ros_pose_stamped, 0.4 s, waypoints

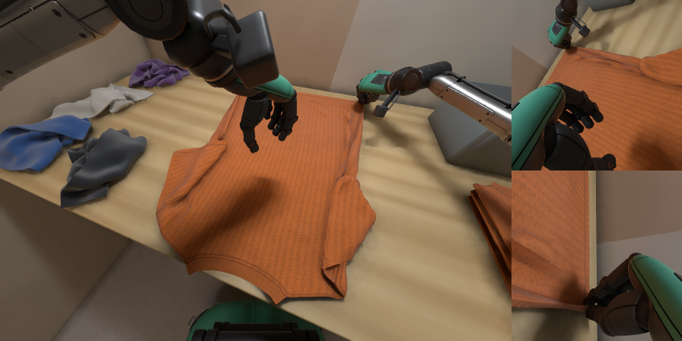R 787 -389 24, 46 -38 -80, 77 62 14, 0, tips 14 43 124, 22 52 126, 5 44 124, -13 47 121, -27 49 109. L 444 -21 146, 1 -1 -100, -58 82 -1, 42, tips 15 -18 124, 21 -75 125, 4 -75 125, -12 -76 122, -28 -78 109. Base. Head 0 34. Camera 214 0 346, 62 0 -78, 0 -100 0
right_pose: {position: {x: 0.7866, y: -0.3892, z: 0.0242}, orientation: {x: 0.427, y: 0.847, z: -0.072, w: 0.307}}
right_gripper: {position: 0.0000}
right_thumb: {thumb_x: 0.0144, thumb_y: 0.0428, thumb_z: 0.1238}
right_index: {index_x: 0.0224, index_y: 0.0520, index_z: 0.1262}
right_middle: {middle_x: 0.0050, middle_y: 0.0437, middle_z: 0.1235}
right_ring: {ring_x: -0.0127, ring_y: 0.0466, ring_z: 0.1212}
right_little: {little_x: -0.0272, little_y: 0.0490, little_z: 0.1094}
left_pose: {position: {x: 0.4439, y: -0.0213, z: 0.1456}, orientation: {x: -0.302, y: 0.953, z: -0.005, w: 0.005}}
left_gripper: {position: 0.0422}
left_thumb: {thumb_x: 0.0153, thumb_y: -0.0182, thumb_z: 0.1241}
left_index: {index_x: 0.0213, index_y: -0.0752, index_z: 0.1250}
left_middle: {middle_x: 0.0038, middle_y: -0.0755, middle_z: 0.1250}
left_ring: {ring_x: -0.0121, ring_y: -0.0761, ring_z: 0.1216}
left_little: {little_x: -0.0278, little_y: -0.0782, little_z: 0.1091}
base: {forward: 0.0000, left: 0.0000, turn_left: 0.000}
head: {pan: -0.001, tilt: 0.602}

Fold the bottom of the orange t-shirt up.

right_pose: {position: {x: 0.7669, y: -0.4139, z: 0.0245}, orientation: {x: 0.456, y: 0.834, z: -0.079, w: 0.302}}
right_thumb: {thumb_x: 0.0213, thumb_y: 0.0831, thumb_z: 0.0980}
right_index: {index_x: 0.0179, index_y: 0.0249, index_z: 0.1117}
right_middle: {middle_x: 0.0051, middle_y: 0.0358, middle_z: 0.1185}
right_ring: {ring_x: -0.0127, ring_y: 0.0464, ring_z: 0.1211}
right_little: {little_x: -0.0276, little_y: 0.0494, little_z: 0.1094}
left_pose: {position: {x: 0.4435, y: -0.0216, z: 0.1460}, orientation: {x: -0.302, y: 0.953, z: -0.005, w: 0.005}}
left_gripper: {position: 0.0420}
left_thumb: {thumb_x: 0.0151, thumb_y: -0.0176, thumb_z: 0.1241}
left_index: {index_x: 0.0211, index_y: -0.0758, index_z: 0.1249}
left_middle: {middle_x: 0.0040, middle_y: -0.0762, middle_z: 0.1248}
left_little: {little_x: -0.0282, little_y: -0.0773, little_z: 0.1094}
base: {forward: -0.0060, left: -0.0263, turn_left: 0.062}
